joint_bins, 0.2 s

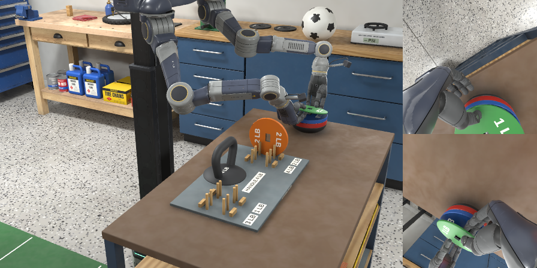R joints 33 51 -62 67 82 -67 113, 601 -47 93, 20 97 -12, 9 -14 -99, 6, tips 16 35 124, 20 57 127, 4 54 125, -13 52 122, -28 52 109. L joints -29 74 85 52 -60 -88 72, 617 93 55, 8 -79 -61, 6 -61 79, 42, tips 15 -18 124, 21 -75 126, 4 -74 125, -12 -75 121, -28 -76 110. Torso joints 622. Base. Camera 1057 -1612 729, -45 79 -41, 87 49 -2

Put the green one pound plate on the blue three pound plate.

129 130 129 130 128 126 130 80 128 118 128 128 141 127 128 138 128 128 146 128 128 144 128 127 128 128 129 128 128 128 107 128 128 128 128 128 128 128 128 128 128 128 128 128 128 128 128 128 128 128
